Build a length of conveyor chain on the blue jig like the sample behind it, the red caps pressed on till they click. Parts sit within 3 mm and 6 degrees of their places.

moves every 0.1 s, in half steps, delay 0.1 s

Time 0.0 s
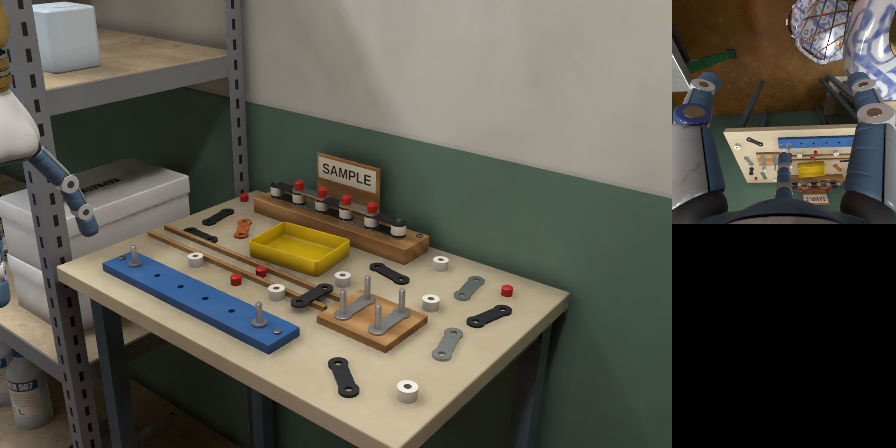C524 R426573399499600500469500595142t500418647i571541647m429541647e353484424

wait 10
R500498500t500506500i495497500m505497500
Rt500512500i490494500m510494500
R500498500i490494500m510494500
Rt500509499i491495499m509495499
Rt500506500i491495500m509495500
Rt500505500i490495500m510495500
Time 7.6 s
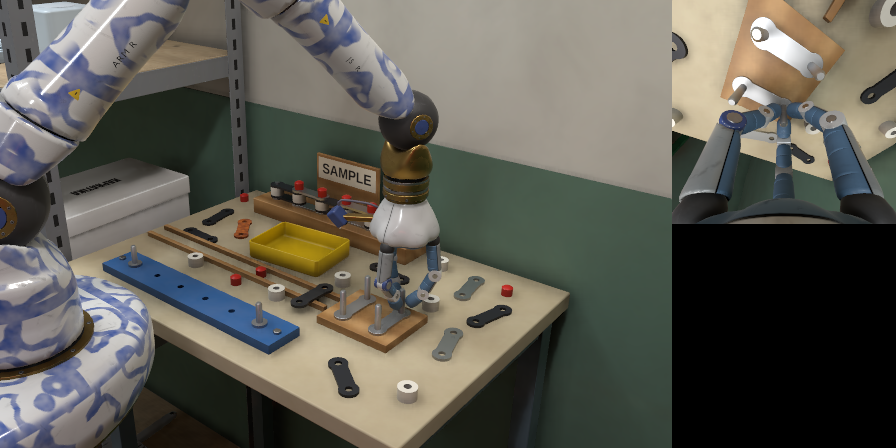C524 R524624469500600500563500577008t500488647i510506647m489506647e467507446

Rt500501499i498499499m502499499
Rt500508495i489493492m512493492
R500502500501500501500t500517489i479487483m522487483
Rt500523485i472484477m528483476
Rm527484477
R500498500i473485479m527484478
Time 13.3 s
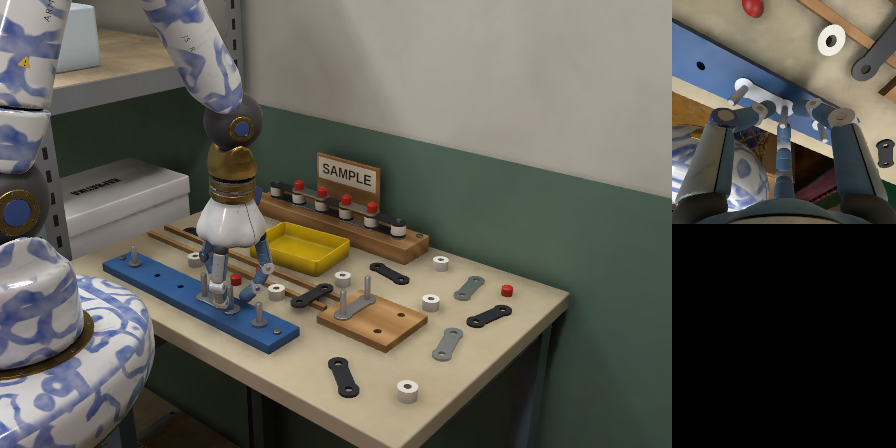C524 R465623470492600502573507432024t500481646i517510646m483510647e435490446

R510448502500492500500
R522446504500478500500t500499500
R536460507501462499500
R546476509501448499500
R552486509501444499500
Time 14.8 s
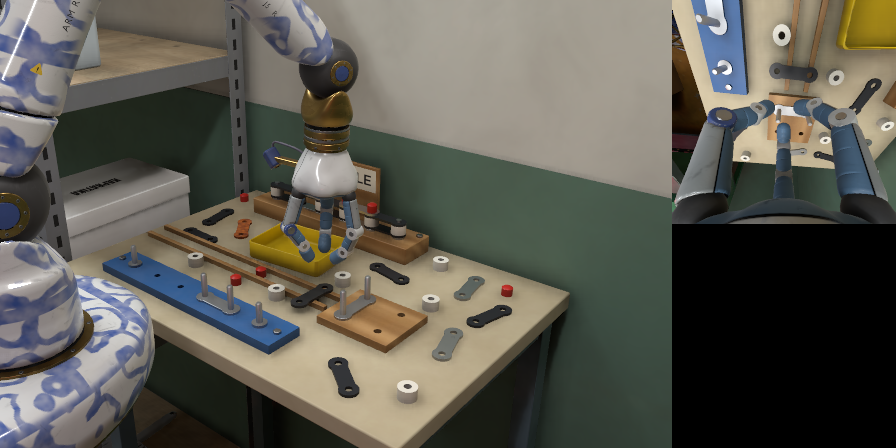C524 R499609476497600499587503549026t500479646i518511647m482510647e445494446

R555506510502450496500
R546512509502466496500
R536516507500486497500
R520514504
R507510502
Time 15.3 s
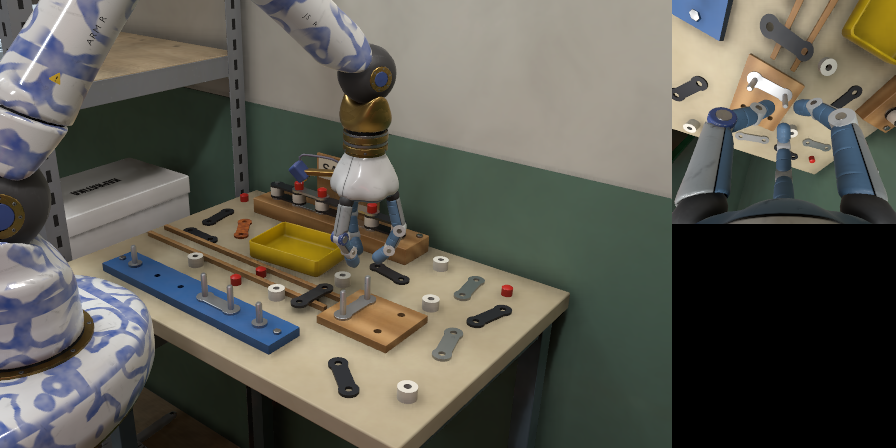C524 R512612478500600500563501577026t500479646i518511647m482510647e455499448

R500504500501500499500
hold
hold
hold
hold
R500516500
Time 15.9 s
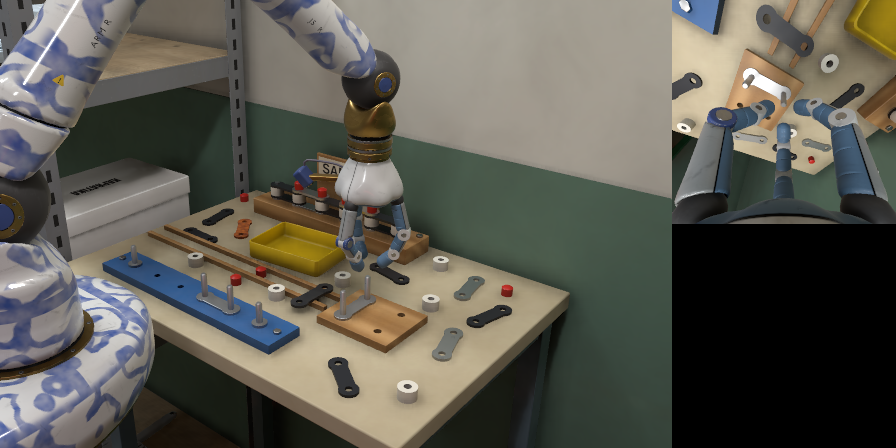C524 R513613479500600500563500577026t500479646i518511647m482510647e456500448

R500532500
R500542500
R500540500t500502500i497498500m503499500
R500530500t500505500i495497500m505498500
R500518500
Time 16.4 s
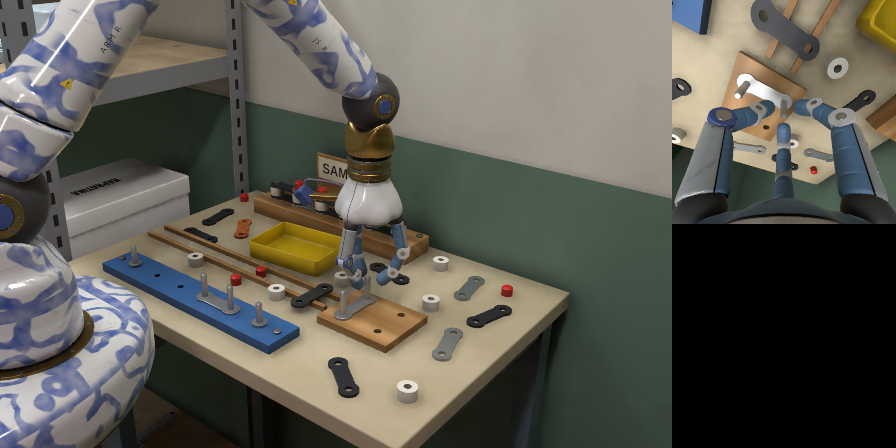C524 R513621479500600500563500577025t500479646i518511647m482510647e459503450

Rt500505500i495497500m505497500
R500502500t500505500i495497500m505497500
Rt500505500i495497500m505497500
Rt500505500i495497499m505497500
Rt500505500i494497499m505497499
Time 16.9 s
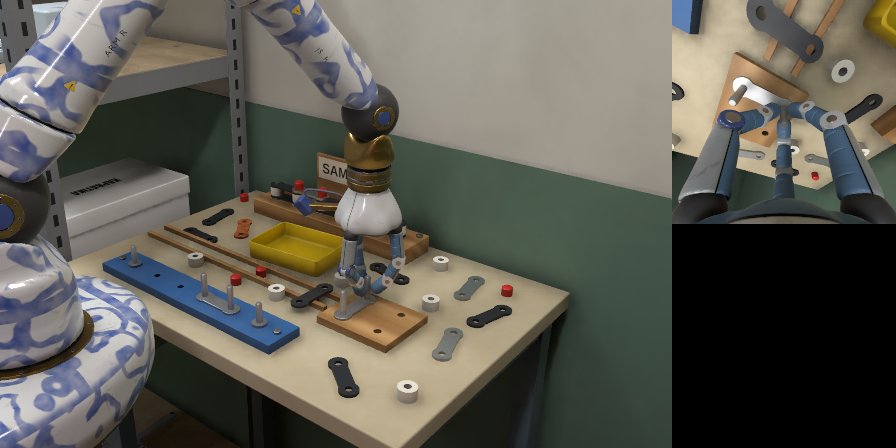C524 R513624479500600500563500577009t500487646i511506647m489506647e460504451

Rt500501500i497499499m502499499
Rt500509495i487493492m512493492
Rt500517489i477487483m523487483
Rt500522485i472483476m529483476
Ri473484477m528484477
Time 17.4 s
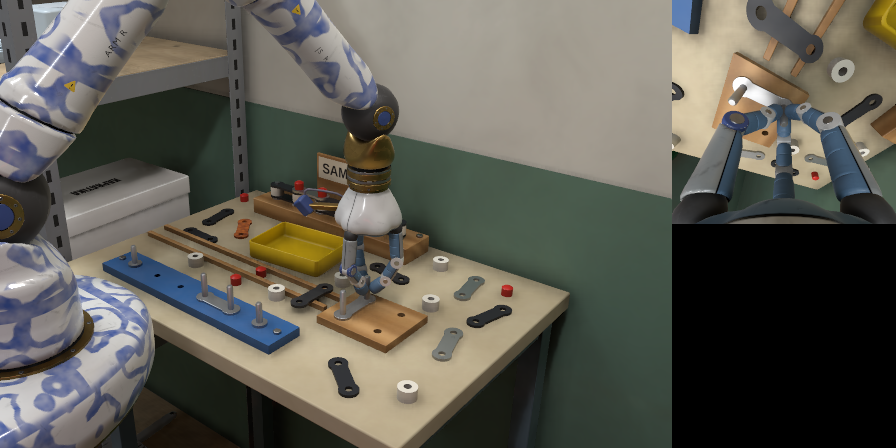C524 R513624479500600500563500577004t500490646i508505647m491505647e460504451

hold
Rt500520487i473485478
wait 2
R500482500
R497466500500498500500
R479456503500490500500
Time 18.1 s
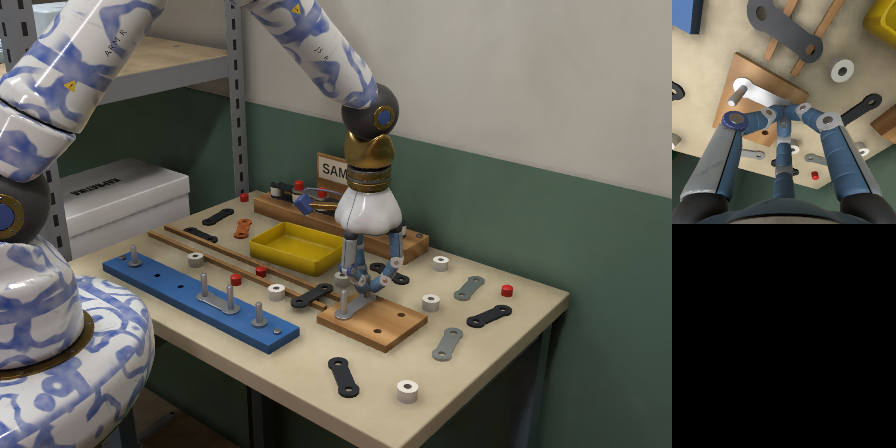C524 R513623479500600500563500577002t500491645i507505646m492505646e460504450

R456454508499482499500
R433464513497468497500
R420478516497456497500
R417488519497448500500
R416494517497448500500
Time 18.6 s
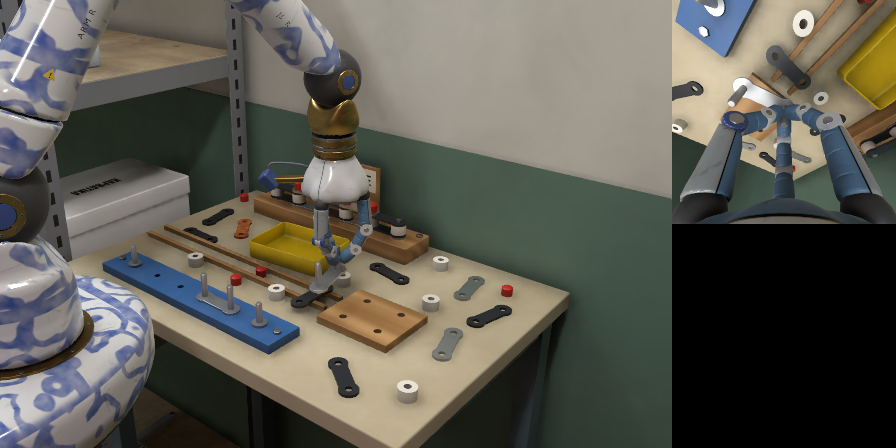C524 R500613481502600500544499590002t500491645i507505646m492505646e448495447

R414496519496448498500
R413494517496448498500
R414494519496448498500
R416496517497450500500
R416496517496450501500
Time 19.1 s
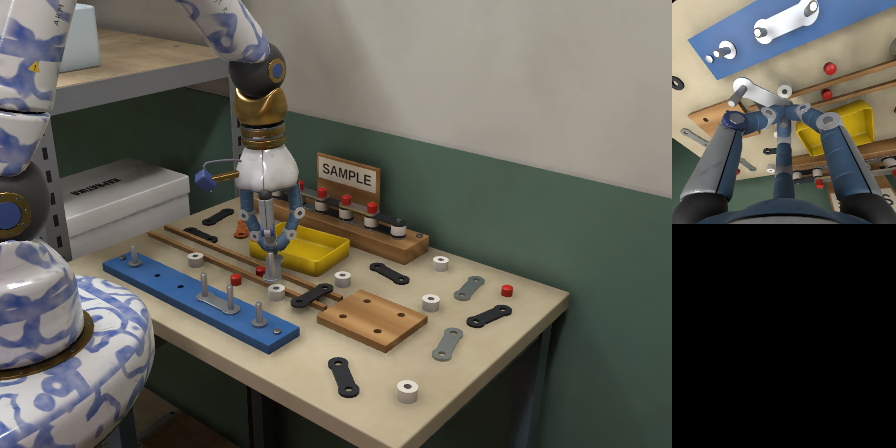C524 R477611487505600498496502600002t500491645i507505646m492505646e436490444

R416494517494448500500
R416494517494448500500
R414496519494450500500
R414496519494450500500
R414498519496450501500
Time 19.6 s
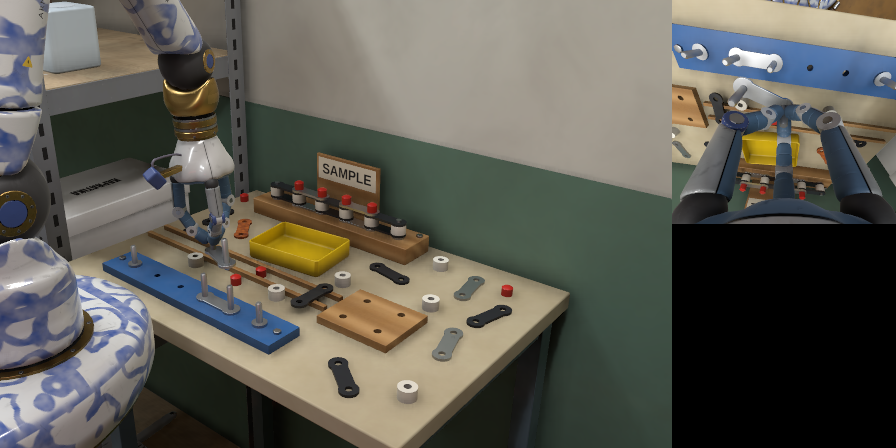C524 R454610492507600497450506586002t500491645i507505646m492505646e427488443

R420504516497460500500
R427512515497474500500
R449520512499488501500
R473524506
R490518501
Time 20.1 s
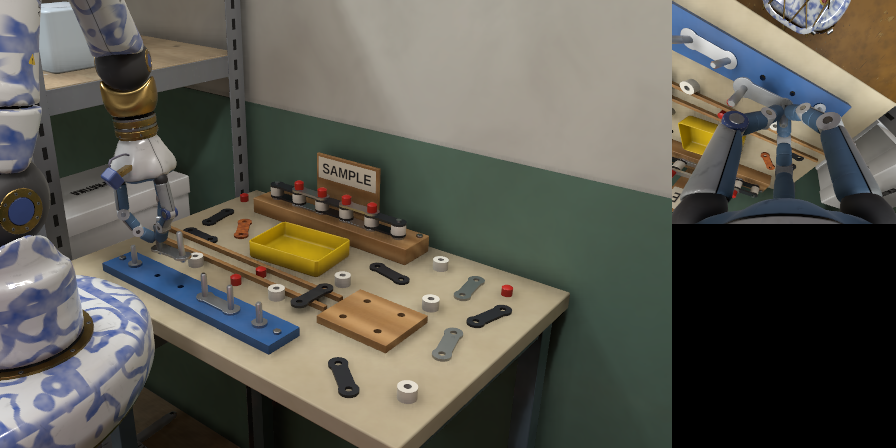C524 R434612496509600496426509566002t500491645i507505646m492505646e423488446

R497510500
hold
R501500501
hold
hold
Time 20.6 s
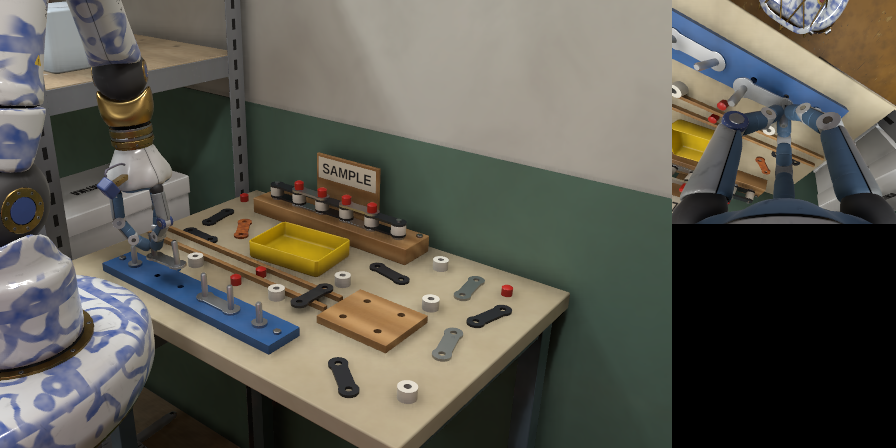C524 R433615497508600496426509566002t500491645i507505646m492505646e424489448

hold
R501510501503500503500
R504522502504500507500i474485479m528484477
R504524502504500507500
R503518500504500504500
R500514500503500503500
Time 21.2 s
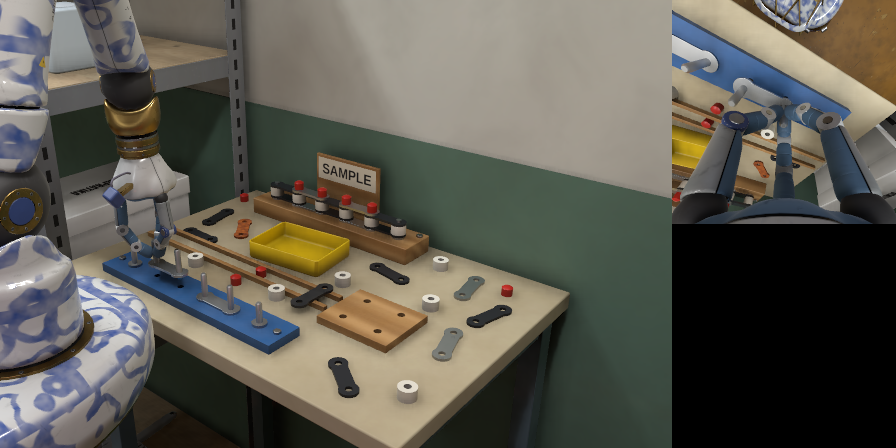C524 R433619497504600498425504567002t500491645i508505646m492505646e427490450

R500512500
R500512500
R500512500t500515491i479489486m522487484
R501508501t500505497i492496496m508495495
R501504501t500499500i501500500m499500500
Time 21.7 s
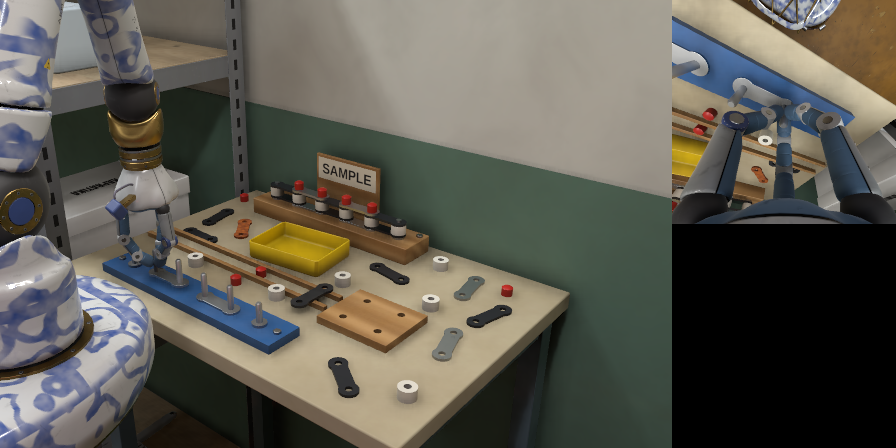C524 R433623497503600500425502567003t500491646i508504646m492505646e429491453

Rt500499500i501501500m499501500
Rt500499500i501501500m498501500
Rt500498500i501501500m498501500
Rt500495500i505503499m495503500
Rt500491500i508505499m493504500
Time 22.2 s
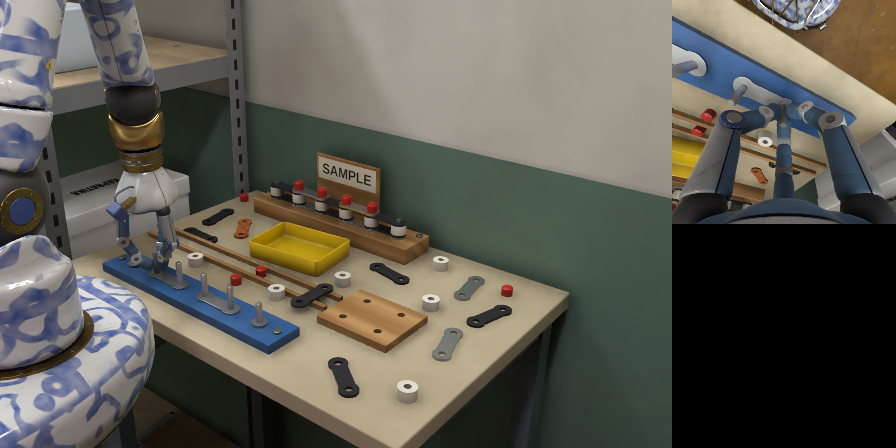C524 R433623497503600500425502567008t500488646i511506647m490506646e429491454

Rt500494500
Ri504503500
R500496500
R500482500
R500468500t500496500i503501500m497502500
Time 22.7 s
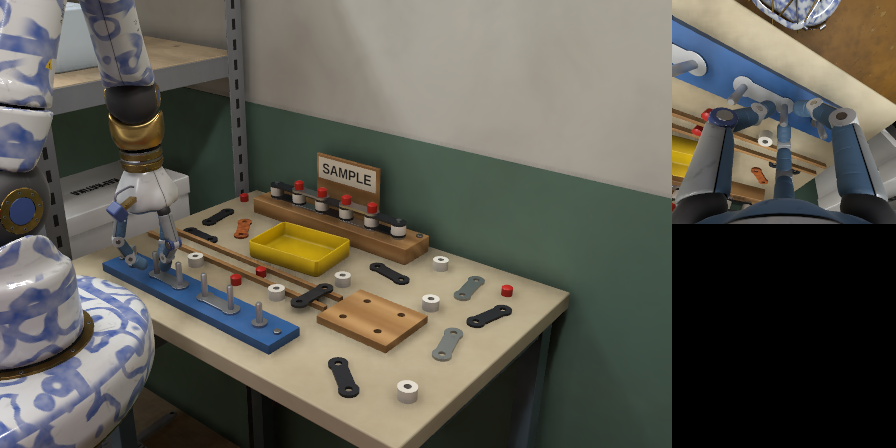C524 R433623497503600500425502567024t500480646i518510646m483510646e429491453

R501454504t500493500i505503500m494503500
R504450516500498500500
R506460546500496500500
R511476574499492501500
R516492591500490503500
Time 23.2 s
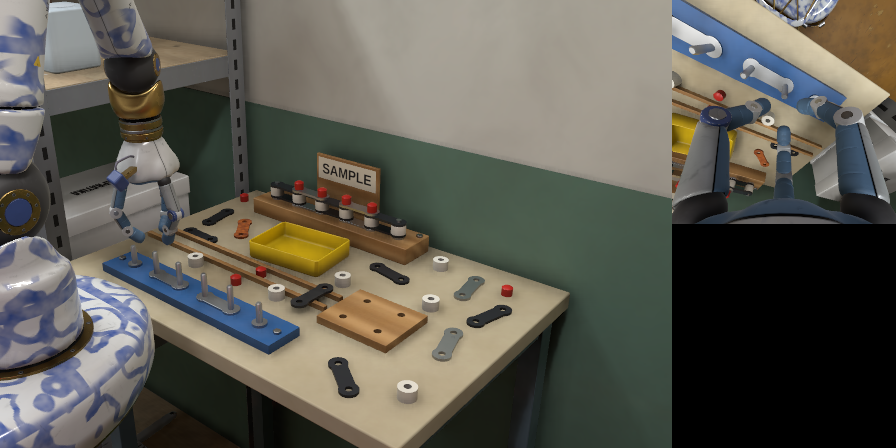C524 R434612502503600500425502566036t500474646i522513646m478513646e426489448

R517502598501490501500
R517506598501488501500
R518508600501488501500
R517508601501488501500
R515508600503488500500
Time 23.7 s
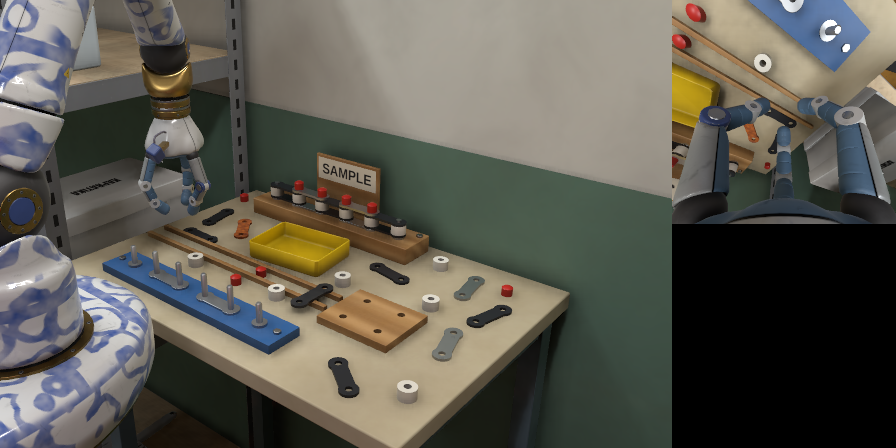C524 R439613528501600499418501557037t500473646i523513646m477513646e436498465

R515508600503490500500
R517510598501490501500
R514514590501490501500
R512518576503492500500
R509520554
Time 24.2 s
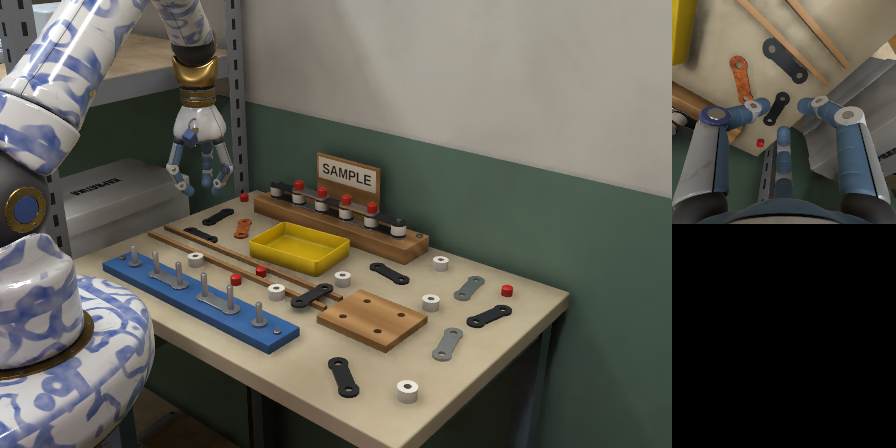C524 R444615554500600499413500549037t500473646i523513646m477513646e442514482

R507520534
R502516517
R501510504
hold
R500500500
